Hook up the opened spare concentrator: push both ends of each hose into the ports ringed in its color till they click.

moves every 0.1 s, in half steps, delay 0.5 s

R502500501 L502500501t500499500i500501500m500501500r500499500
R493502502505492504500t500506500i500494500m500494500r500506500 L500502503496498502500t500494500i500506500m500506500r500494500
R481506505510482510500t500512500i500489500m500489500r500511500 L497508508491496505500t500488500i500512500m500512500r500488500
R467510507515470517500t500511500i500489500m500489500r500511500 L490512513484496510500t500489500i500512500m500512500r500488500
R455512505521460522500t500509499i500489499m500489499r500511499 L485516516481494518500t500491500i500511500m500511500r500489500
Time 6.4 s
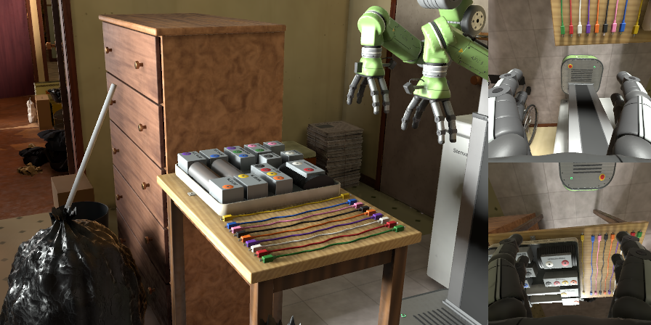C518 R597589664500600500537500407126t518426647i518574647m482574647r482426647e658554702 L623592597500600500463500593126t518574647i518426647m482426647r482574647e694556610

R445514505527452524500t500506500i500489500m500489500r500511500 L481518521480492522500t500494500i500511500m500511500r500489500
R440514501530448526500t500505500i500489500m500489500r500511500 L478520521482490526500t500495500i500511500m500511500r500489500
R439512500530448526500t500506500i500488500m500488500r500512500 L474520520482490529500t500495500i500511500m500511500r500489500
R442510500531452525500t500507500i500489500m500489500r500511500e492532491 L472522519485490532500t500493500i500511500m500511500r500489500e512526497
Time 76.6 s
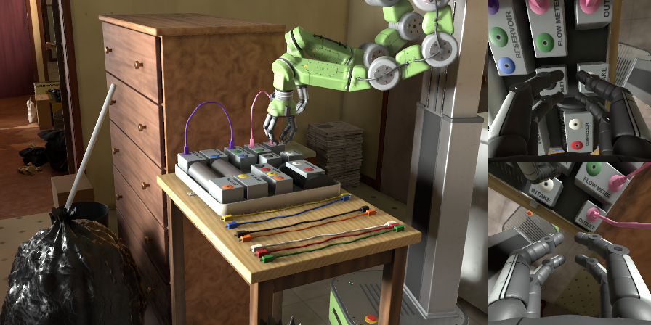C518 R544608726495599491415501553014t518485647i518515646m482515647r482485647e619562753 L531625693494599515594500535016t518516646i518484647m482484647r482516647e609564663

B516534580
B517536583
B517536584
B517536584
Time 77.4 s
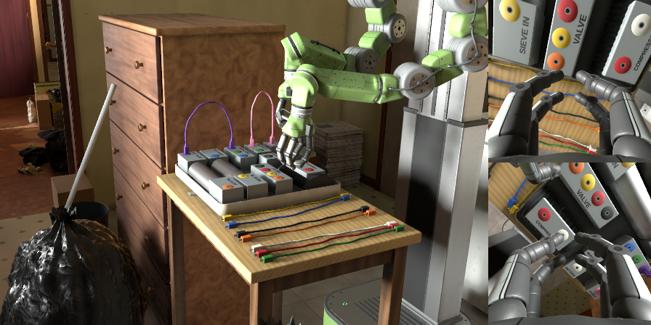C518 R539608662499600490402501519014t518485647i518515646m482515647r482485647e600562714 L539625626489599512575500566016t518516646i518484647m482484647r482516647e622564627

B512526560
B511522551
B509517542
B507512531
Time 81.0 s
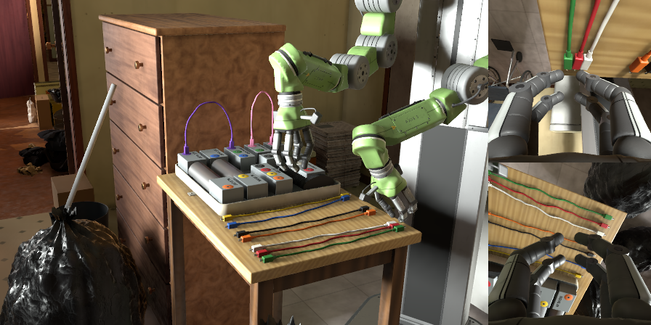C518 R531606569509599492430500428014t518485647i518515646m482515647r482485647e575558633 L607645584547585524455500589016t518516646i518484647m482484647r482516647e643559594

L493512525506506489500
L493514525506504489500
L495514516
L499514507
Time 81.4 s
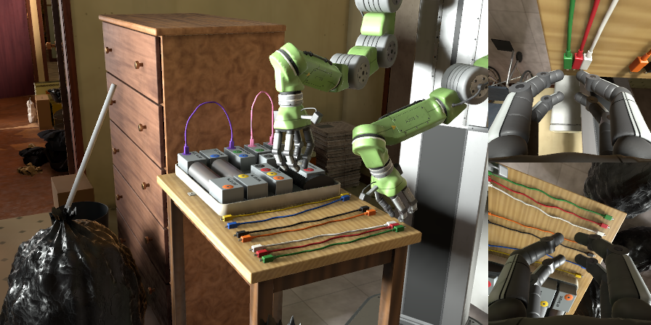C518 R532606569509599492430500428014t518485647i518515646m482515647r482485647e575558633 L607645584547585523455500589016t518516646i518484647m482484647r482516647e644559594

L501510508
L497504513
R503498500 L494502521
L493502525
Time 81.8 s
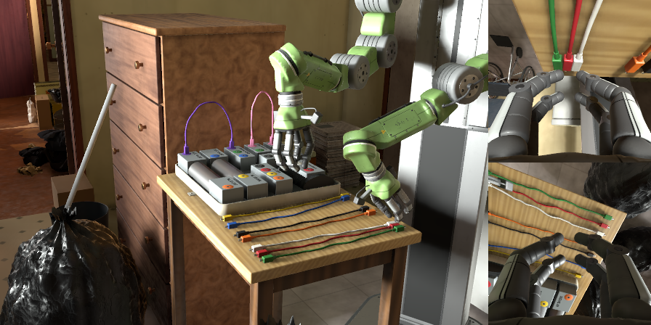C518 R532606569509599492430500428014t518485647i518515646m482515647r482485647e575558633 L605647589553581525458500591016t518516646i518484647m482484647r482516647e636559594

L492502527
L494500523i500501501
L498492509
L505486494
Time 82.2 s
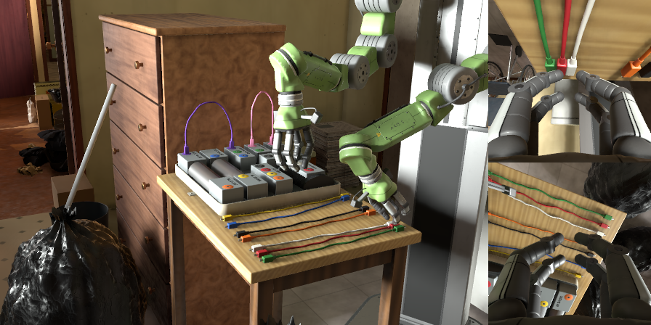C518 R532606569509599492430500428014t518485647i518515646m482515647r482485647e575557633 L604649591554581525458501591017t518516646i518483646m482484647r482516647e634559594

L513486480500500503500
L519490469499502504500i500500499
L520492465498502506500
L518492464496500505500
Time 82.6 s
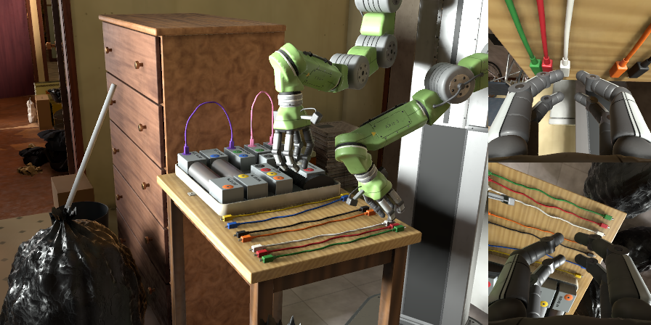C518 R531606568509599492430500428014t518485647i518515646m482515647r482485647e574557633 L602650595554581525458501591016t518516646i518484647m482484647r482516647e633559596

L517492465496500505500i500499500
L518494468496500505500
L512496481
hold
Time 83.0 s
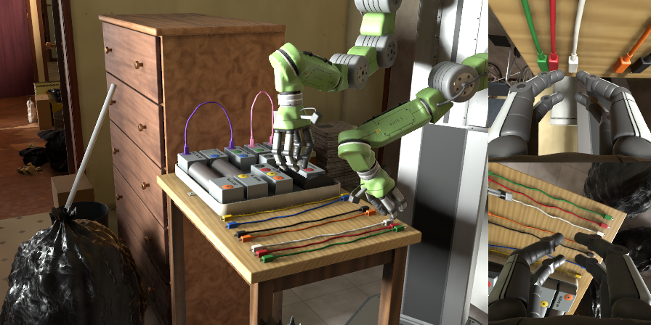C518 R532606568509599492430500428014t518485647i518515646m482515647r482485647e575557633 L604647592552582524458500591015t518516646i518485647m482484647r482516647e636558595

L503498500
hold
L500500503
L496502512502500497500
